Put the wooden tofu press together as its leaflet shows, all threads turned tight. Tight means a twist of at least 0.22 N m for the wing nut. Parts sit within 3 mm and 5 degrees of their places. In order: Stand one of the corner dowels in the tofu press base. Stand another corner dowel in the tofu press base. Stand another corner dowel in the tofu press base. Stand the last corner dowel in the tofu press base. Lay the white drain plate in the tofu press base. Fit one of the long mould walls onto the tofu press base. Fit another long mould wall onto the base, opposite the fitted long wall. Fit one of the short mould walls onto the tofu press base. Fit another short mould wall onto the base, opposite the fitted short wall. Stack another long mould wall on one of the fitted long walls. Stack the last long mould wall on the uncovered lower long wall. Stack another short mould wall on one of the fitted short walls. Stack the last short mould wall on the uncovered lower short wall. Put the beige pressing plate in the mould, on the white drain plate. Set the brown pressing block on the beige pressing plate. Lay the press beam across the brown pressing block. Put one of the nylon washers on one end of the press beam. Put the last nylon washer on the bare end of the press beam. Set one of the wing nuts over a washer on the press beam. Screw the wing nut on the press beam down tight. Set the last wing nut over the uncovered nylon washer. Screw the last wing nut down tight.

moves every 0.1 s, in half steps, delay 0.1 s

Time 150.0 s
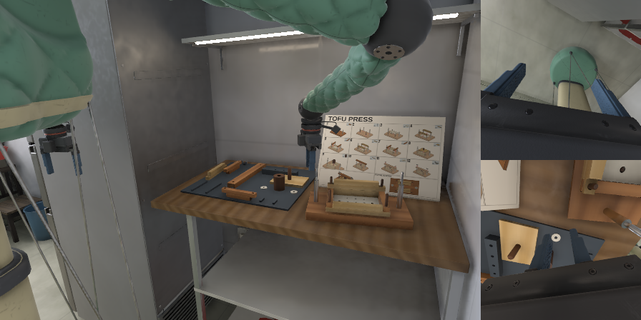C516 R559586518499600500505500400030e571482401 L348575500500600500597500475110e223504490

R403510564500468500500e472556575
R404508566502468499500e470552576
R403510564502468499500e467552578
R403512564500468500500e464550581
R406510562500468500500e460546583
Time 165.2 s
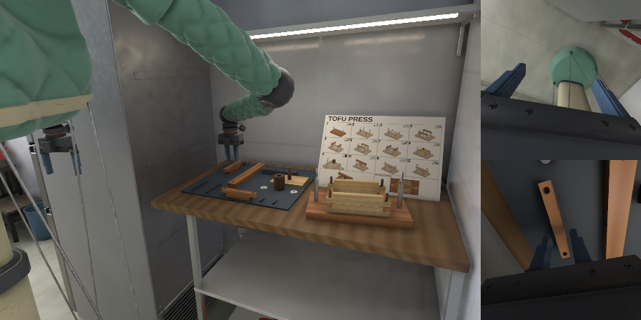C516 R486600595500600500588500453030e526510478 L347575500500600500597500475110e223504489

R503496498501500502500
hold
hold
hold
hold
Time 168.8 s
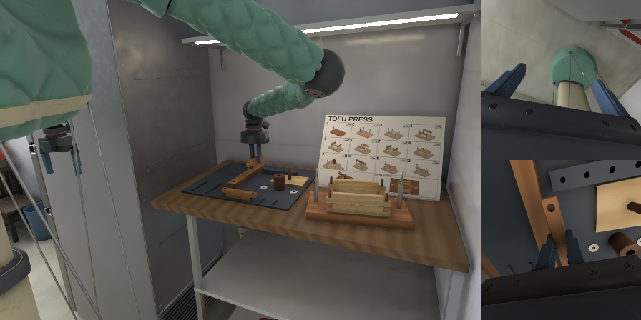C516 R517590561500600500591500459017e557498442 L347575500500600500597500475110e223504489

R568468411500496500500
R566468409498496501500
R564468413498496501500
R566468412500496500500
R564466413500496500500
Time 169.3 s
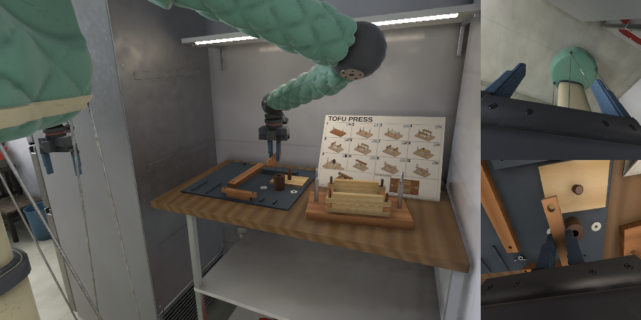C516 R535583537500600500593500463017e568486419 L347575500500600500597500475110e223504489

R565466410500496500500e528442425
R565468410500496500500
R568466411500496500500
R565466410498494501500
R565466410
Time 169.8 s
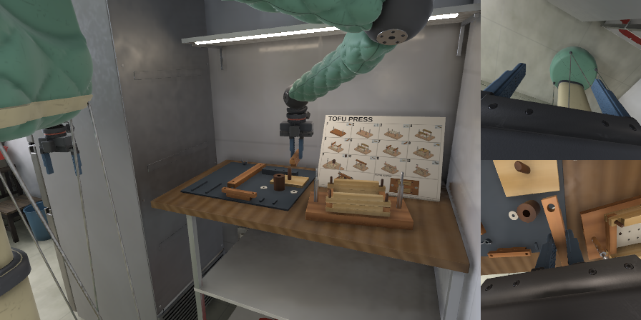C516 R551576517500600501594500466017e574473401 L348575500500600500597500475110e223504489

R560470414500496500500
R564472413500496500500
R554488423500496500500
R542512440
R528534458499498498500
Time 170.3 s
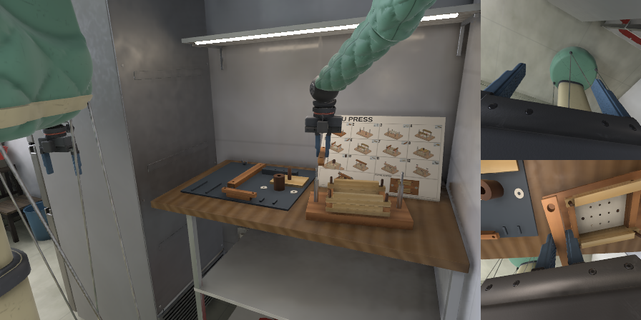C516 R569570493500600501595501470017e576454380 L347575499500600500597500475110e223504489

R514544479
R502546493
R499544498
R496540498
R498540497
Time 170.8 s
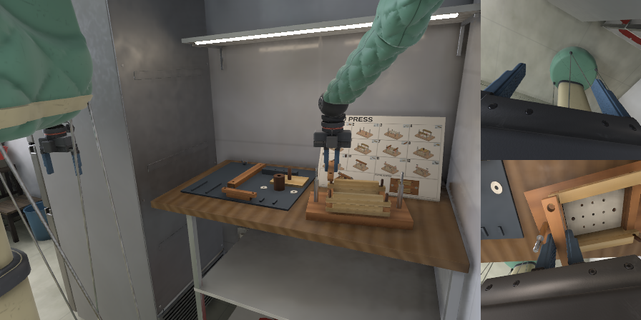C516 R572582489500600500596500471017e576459382 L348575500500600500597500475110e223504490

R498530497
R499512498
R497500500
hold
hold
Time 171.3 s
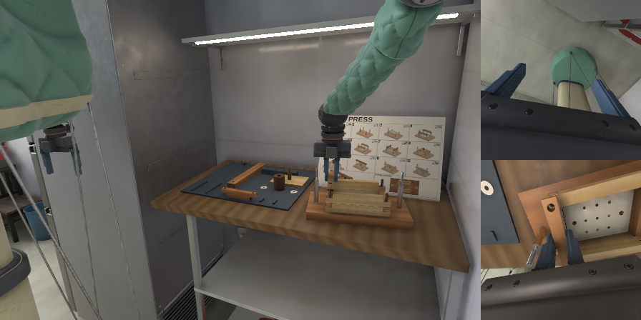C516 R572588489500600500596500471017e575462384 L348575500500600500597500475110e223504489

hold
hold
R496494498
hold
hold
R497496500
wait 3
R497498500
R497502500
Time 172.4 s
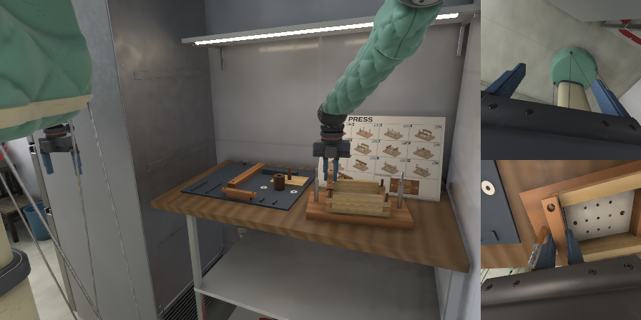C516 R572588489500600500596500471017e575462384 L348575500500600500597500475110e223504489

R498502497
R499502496
R500502497
R499504498
R497506500
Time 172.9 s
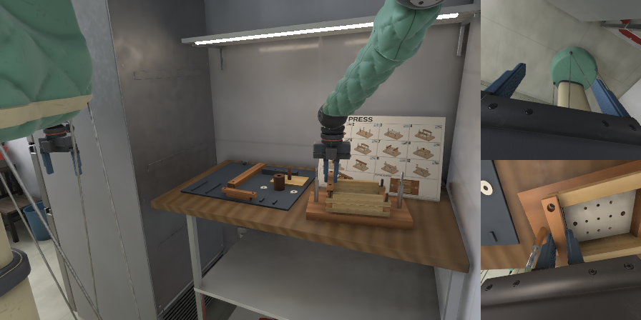C516 R572589489500600500596500471017e575462384 L348575500500600500597500475110e223504489

hold
hold
hold
R497498500507500500500
R496498501512498499500
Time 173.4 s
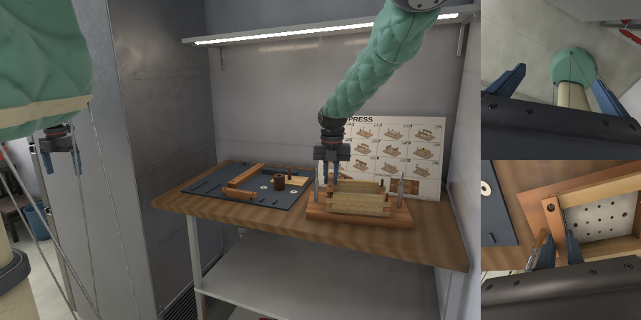C516 R572590489500600500596500471017e575463385 L348575500500600500597500475110e223504489

R494502499
R496506498
hold
hold
R498496497
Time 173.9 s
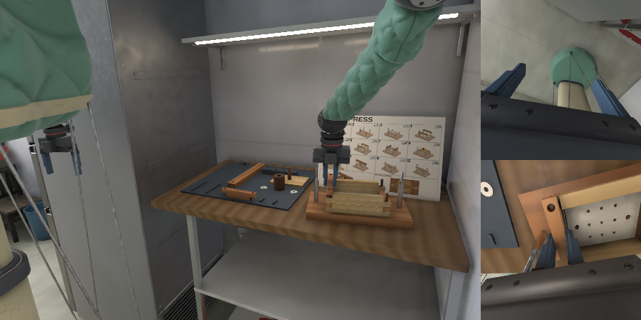C516 R572592489501600505596501471017e575463384 L347575500500600500597500475110e223504489

hold
R498498497497500500500
R497500500494500502500
R498506501494500502500
R502510499496500501500
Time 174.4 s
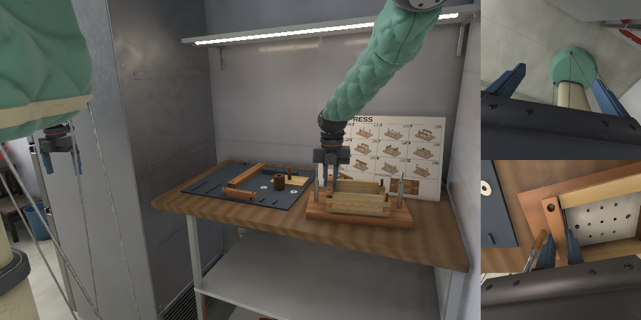C516 R571592489500600503596501471017e575464384 L347575500500600500597500475110e223504489

R500510497
R499508498e499510516
R499504498
R497502500
R496500498
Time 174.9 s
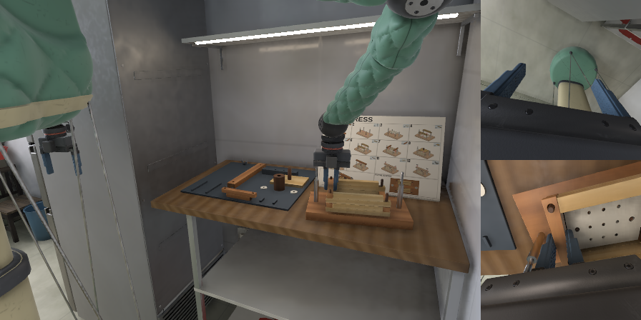C516 R572596489499600501596501471017e575465386 L348575500500600500597500475110e223504489

hold
hold
R499498498500502500513
hold
hold
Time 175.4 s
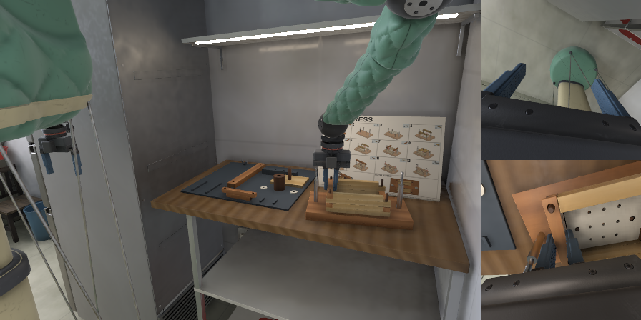C516 R572596489499600501596501471020e575466387 L348575500500600500597500475110e223504489

hold
R497492500
R496468498
R496442498
R499420498
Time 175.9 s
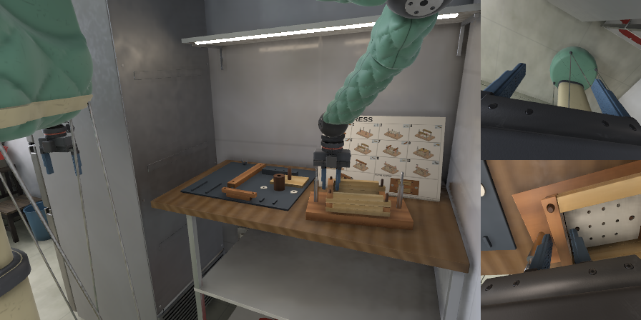C516 R572594489499600501596501471030e575465386 L348575500500600500597500475110e223504489

R498412497500498500500
R490410500500496500500
R479414506500490500500
R458442514500480500500
R437476520500468500500
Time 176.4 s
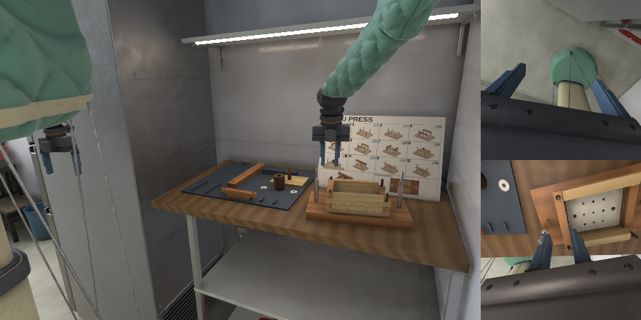C516 R570573490500600501597501474030e576454380 L347575500500600500597500475110e223504489

R427506523500464500500
R427522523500464500500
R427528523500464500500
R427528523500464500500
R427528520500464500500e495544546
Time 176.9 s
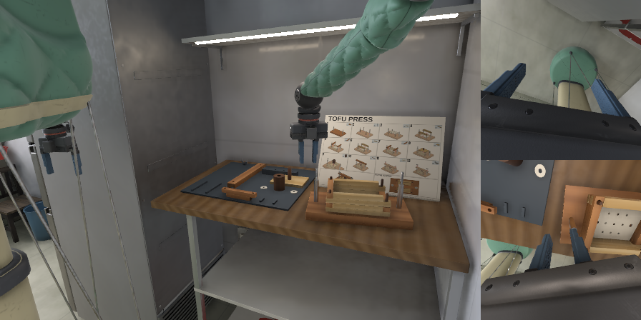C516 R551575496499600501600501508030e576463387 L348575500500600500597500475110e223504490

R427528520500464500500
R427526523500464500500
R426530522499462498500
R427530523502462499500
R427530523502464499500
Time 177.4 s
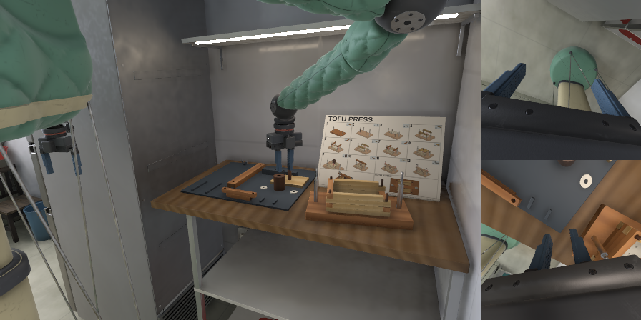C516 R534582502499600500593501538030e574472396 L347575500500600500597500475110e223504489

R429528522500464500500
R426528521500464500500
R424528523500462500500e481546557
R427528523500464500500e479544559
R427528526500464500500e478546560
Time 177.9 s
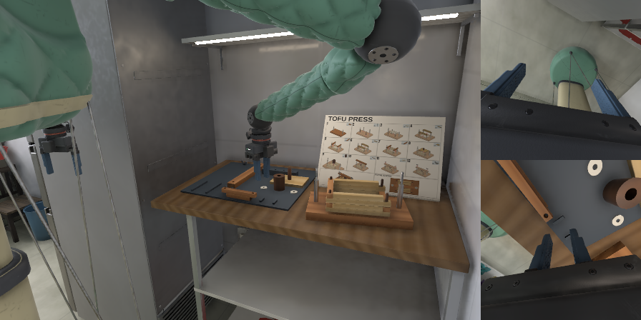C516 R515591508499600500575500567030e570484407 L348575500500600500597500475110e223504489

R430528523502466499500
R436528519502468499500
R450524513500474500500
R470514507500486500500
hold
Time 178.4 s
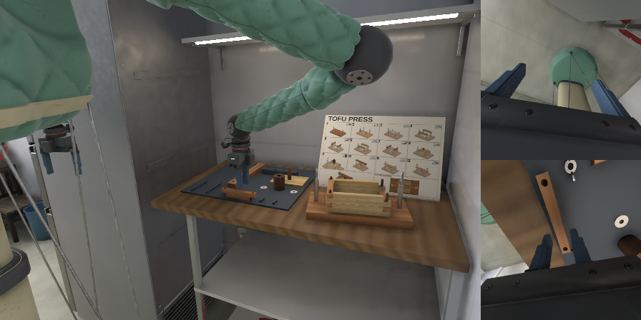C516 R497600515500600500550500586030e564495420 L347575500500600500597500475110e223504490

R499498498
R500498497500500500500
R500500497
R500514497500498500500
R500528497
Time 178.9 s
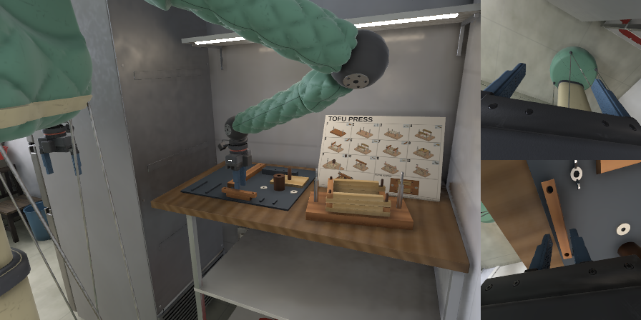C516 R497600515500600500550500587030e564495420 L347575500500600500597500475110e223504489

R500536497
R502532499
R499520498
hold
hold
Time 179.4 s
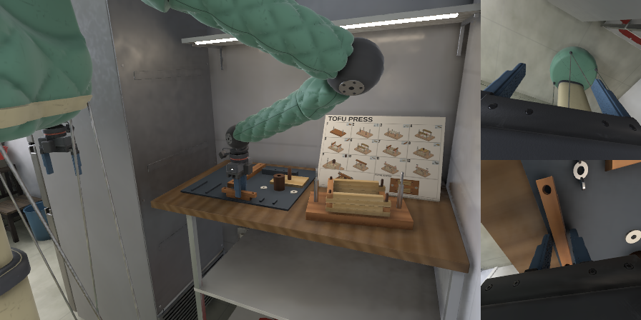C516 R497608514500600500549500587030e563498421 L347575500500600500597500475110e223504489

hold
hold
hold
R502498499
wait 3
R499496498500500500470
hold
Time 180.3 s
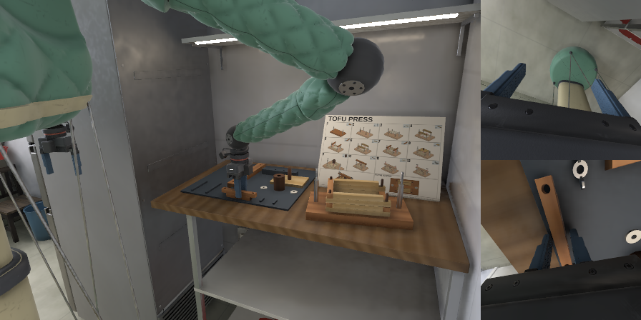C516 R498608514500600500549500587030e563498421 L347575500500600500597500475110e223504489

hold
R499498498
hold
hold
R499482498
R499452498
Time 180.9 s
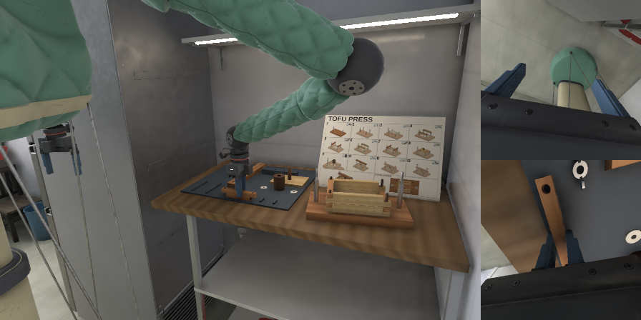C516 R497608514500600500549500587017e563498421 L347575500500600500597500475110e223504489

R500424497
R498410497
R498408497e517460499
R500404497
R515408493500504500500
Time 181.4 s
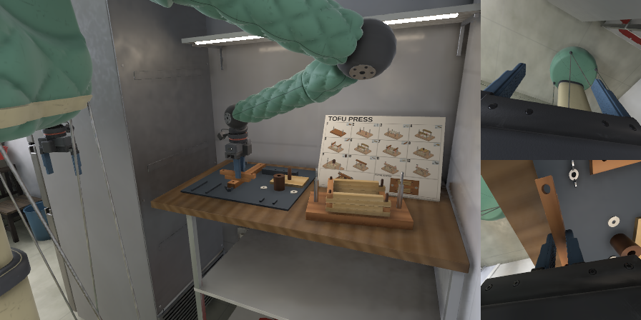C516 R498585514500600500549500587017e568488418 L347575500500600500597500475110e223504489

R536416485500512500500
R563438474500522500500
R587462466500532500500
R602484459500536500500
R604496458500536500500
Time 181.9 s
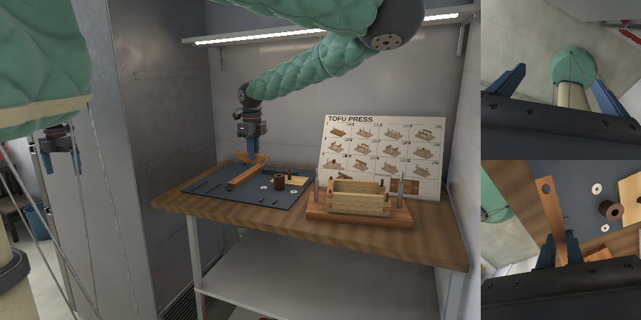C516 R513572509500600500564500577017e573477407 L347575500500600500597500475110e223504489

R607498459500538500500
R604498458500538500500
R607496459499538498500
R604496458500538500500
R607496459500538500500
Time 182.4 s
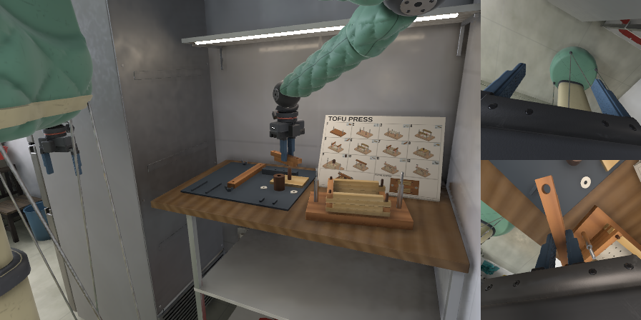C516 R544572497500600500588500547017e576462388 L348575500500600500597500475110e223504489

R607496456500538500500
R605496460502538499500
R602496459502536499500
R607496459499538498500
R602496459499538498500
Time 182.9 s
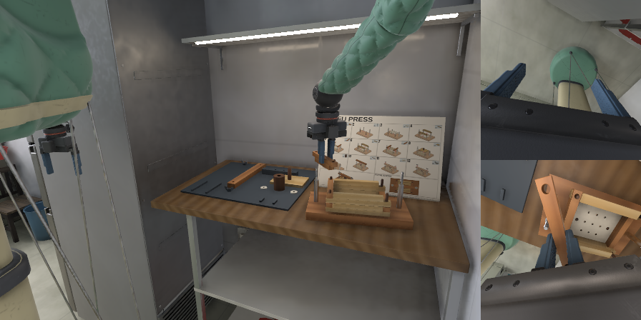C516 R570572487500600501598500518017e576453379 L348575500500600500597500475110e223504489

R606498457500538500500
R604496458500538500500
R605498460502536499500
R596502461502534499500
R580516466499530498500
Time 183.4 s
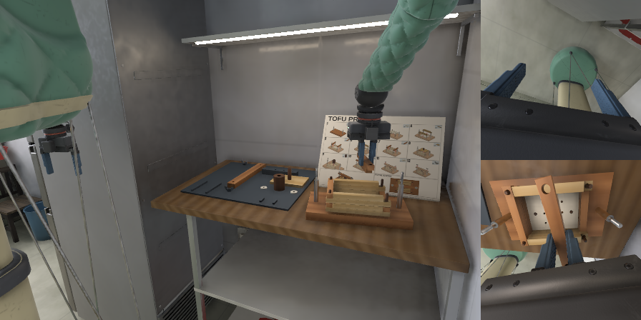C516 R598573477500600501599501484017e576447374 L348575500500600500597500475110e223504489

R557530476499522498500
R532540486500512497500
R512544493
R500544497500502500500
R498540497e502530529
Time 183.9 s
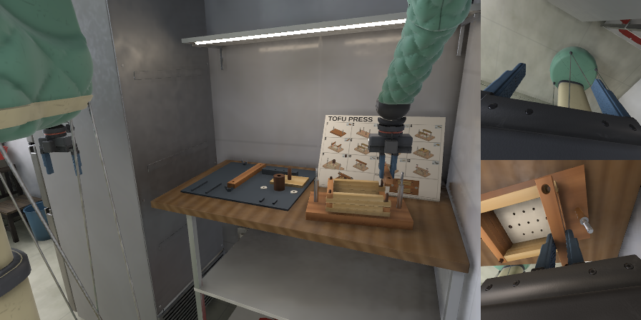C516 R609583473500600500595500470017e576451376 L348575500500600500597500475110e223504489

R499530498
R498510501
hold
hold
hold
hold
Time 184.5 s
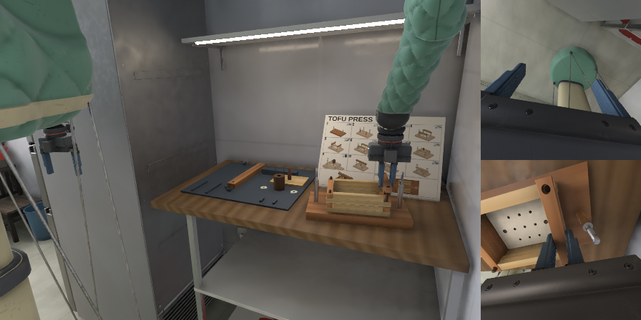C516 R609588473500600500595500470017e576454378 L347575500500600500597500475110e223504489

hold
R497498500
R497500500
R496502498
R496502498
R496502498
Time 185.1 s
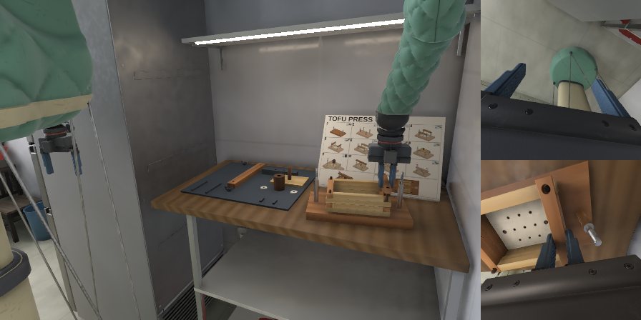C516 R609589473500600500595500470017e576455379 L348575500500600500597500475110e223504489

R497502500
R497504500
R497502500
hold
hold
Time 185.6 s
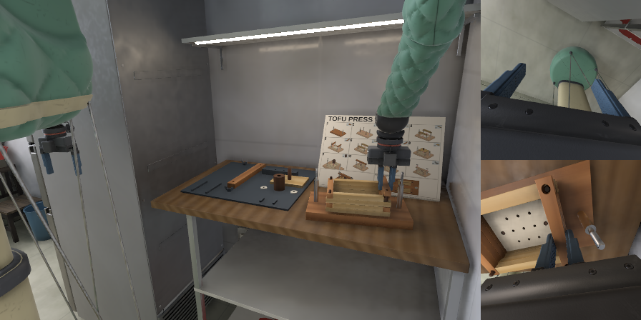C516 R609591473500600500595500470017e576456380 L348575500500600500597500475110e223504489

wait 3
R496494498
hold
hold
R497496500
hold
R499496498497500500500
R500498497491500502500
R499500496491500502500
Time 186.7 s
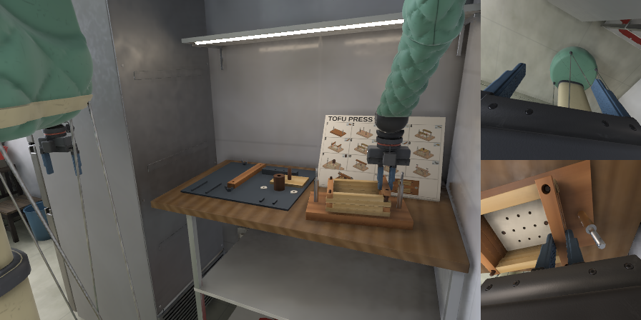C516 R609591473500600500595500470017e576456380 L348575500500600500597500475110e223504489

R499504496496500501500
R500504497
hold
hold
R497496500
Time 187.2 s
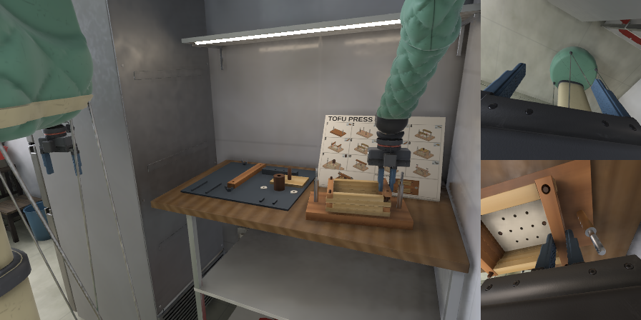C516 R609592472499600495595500470017e576458381 L348575500500600500597500475110e223504489

R498498501502500499500
R497500500504500499500
R496502498506500498500
R495506496506500498500
R493510498504500499500
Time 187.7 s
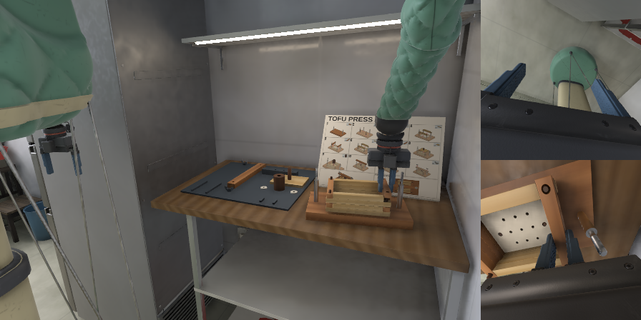C516 R609593473499600498595500470017e576458381 L348575500500600500597500475110e223504489

R496510498
R497508500
hold
R496500498
hold
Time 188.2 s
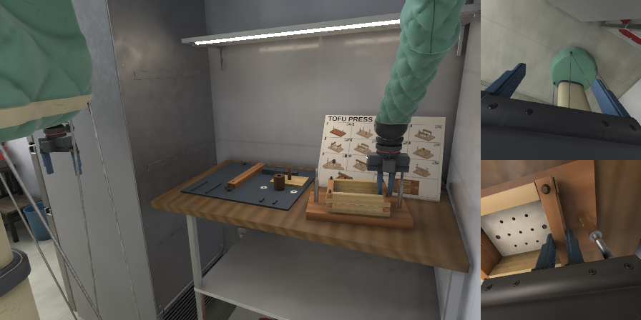C516 R609596473500600500595500470017e576459381 L348575500500600500597500475110e223504489

hold
R498500497500500500515
hold
hold
hold
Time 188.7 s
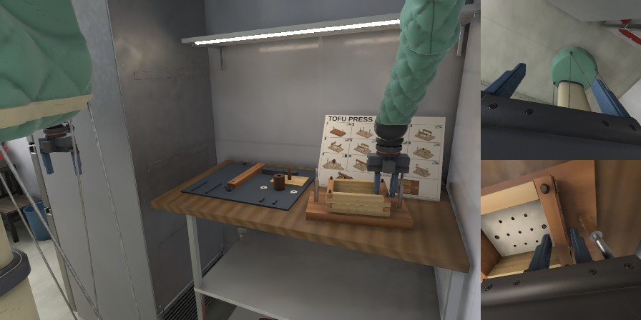C516 R609596472500600500595500470032e576459381 L348575500500600500597500475110e223504489

R497478500
R497450500
R487432510
R470430530
R453450556500498500500
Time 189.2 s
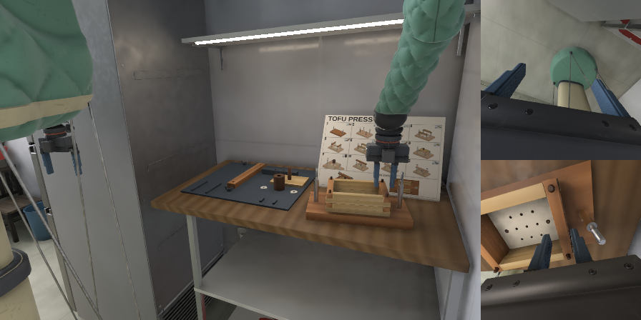C516 R607587474500600500595500470032e576455379 L348575500500600500597500475110e223504489

R440480576500496500500
R430504586
R426508591500498500500
R427508589500496500500
R427506586e494550568
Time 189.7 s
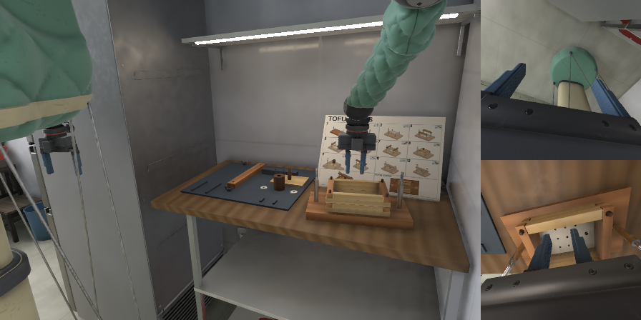C516 R591584495500600500596500472032e576462387 L348575500500600500597500475110e223504489

R427506586502498499500e493548576
R427506586502498499500
R424508588500496500500
R425508590500496500500
R427508589
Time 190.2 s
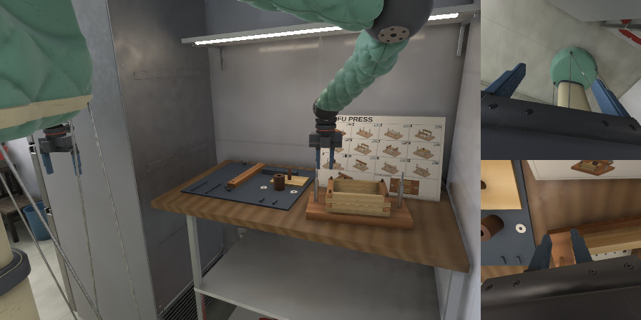C516 R570587521500600500597500475032e573476408 L347575500500600500597500475110e223504489

R428506587502498499500
R428506587502496499500
R427508586500496500500
R431508581500496500500e467540588
R444508565e470530576
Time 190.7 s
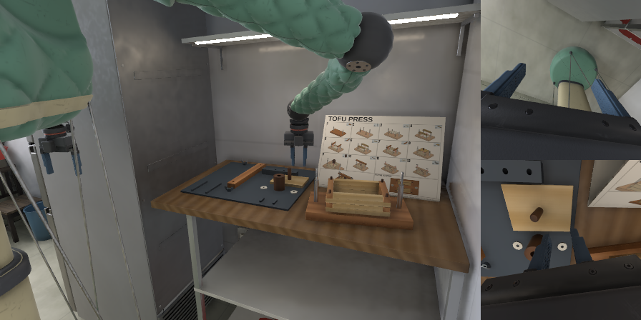C516 R551591544500600500598500478032e566487428 L348575500500600500597500475110e223504489

R463508544
R482502519
hold
hold
R499498496
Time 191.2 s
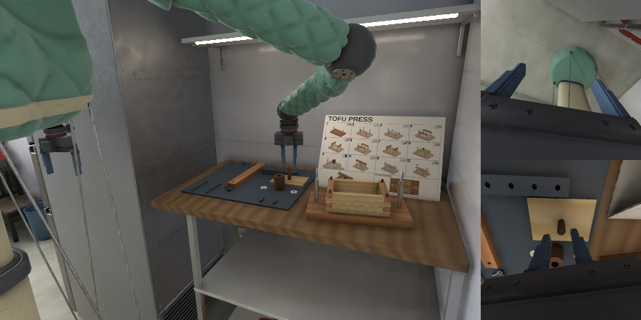C516 R547592551500600500598500478032e563490433 L347575500500600500597500475110e223504489

hold
hold
R499500498
hold
hold
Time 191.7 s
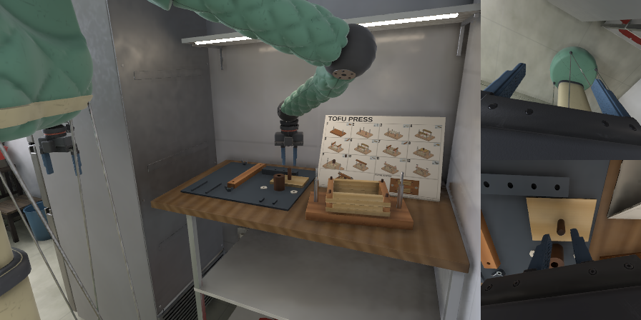C516 R547593550500600500598500479032e563490434 L347575500500600500597500475110e223504489

hold
R499508498
R500524500
R497532500
R497532500
R497530500
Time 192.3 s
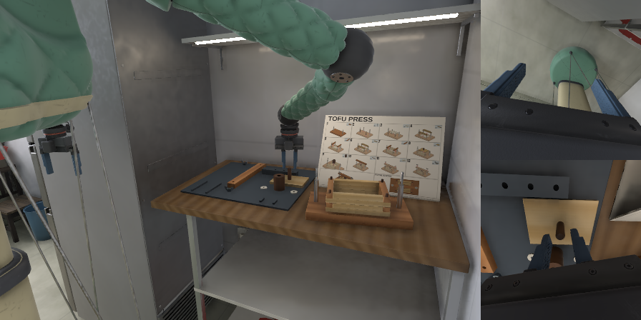C516 R547597550500600500598500479032e562492434 L347575500500600500597500475110e223504489

R499526498
R500516497
hold
hold
hold
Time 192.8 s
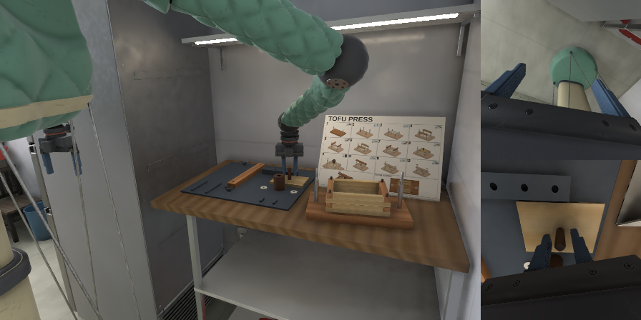C516 R547603550500600500598500478032e560495436 L347575500500600500597500475110e223504489

hold
R497496500
R497494500
hold
R497494500
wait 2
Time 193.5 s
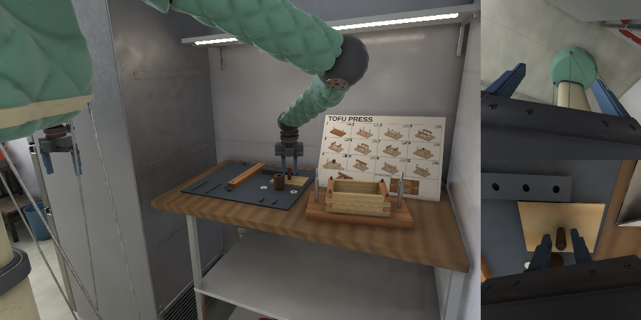C516 R547603551500600500598500478032e560495436 L347575500500600500597500475110e223504489

R499496498500500500468
hold
hold
hold
R499492498
R499466498
